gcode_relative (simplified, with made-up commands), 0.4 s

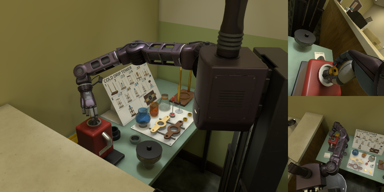R 529 -210 247, -1 1 -100, -41 91 1, 30, tips 12 18 104, 20 60 105, 5 61 105, -8 34 55, -18 33 50. Base. Camera 245 653 860, 6 -86 -50, -100 -6 0

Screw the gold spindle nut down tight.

G91 G1 X1.5 Y-0.2 Z1.0 A-0.2 B-0.4 C4.9 S29.9
